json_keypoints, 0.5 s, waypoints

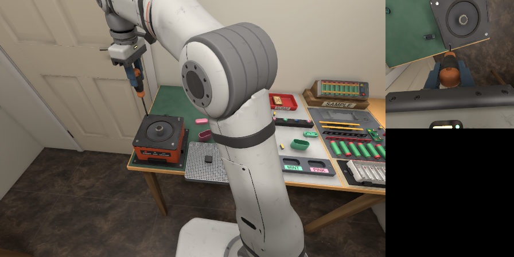R 470 410 266, 1 0 -100, -98 18 -1, 31. Base. Head 8 48. Camera 1 161 580, 66 9 -74, 14 -99 0
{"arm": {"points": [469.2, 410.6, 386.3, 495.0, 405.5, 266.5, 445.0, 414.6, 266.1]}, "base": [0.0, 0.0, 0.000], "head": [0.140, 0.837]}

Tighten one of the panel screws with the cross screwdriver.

{"arm": {"points": [472.8, 408.0, 383.0, 476.9, 387.9, 262.9, 468.6, 428.7, 263.0]}, "base": [0.5, 0.0, 0.000], "head": [0.140, 0.853]}
